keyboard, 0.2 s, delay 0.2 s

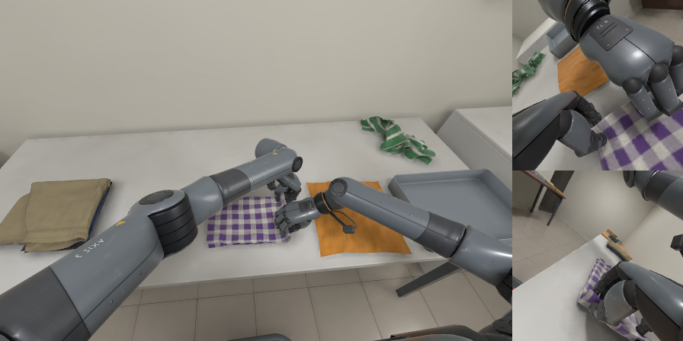R 99 656 326, -26 97 -1, -96 -26 -8, 9, tips 17 36 123, 25 60 124, 6 61 125, -14 61 121. L 91 656 444, -27 96 -2, -96 -27 -9, 9, tips 17 -35 123, 25 -60 124, 6 -60 124, -14 -59 121. Base. Head -7 49. Camera 1488, 0 75 66, 100 0 0

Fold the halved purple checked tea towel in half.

R> d2 z16 thumb 0 -1 0 index 0 3 0 middle 0 3 0 ring 0 3 0 L> d3 z16 thumb 0 1 0 index 0 -1 0 middle 0 -1 0 ring 0 -1 0
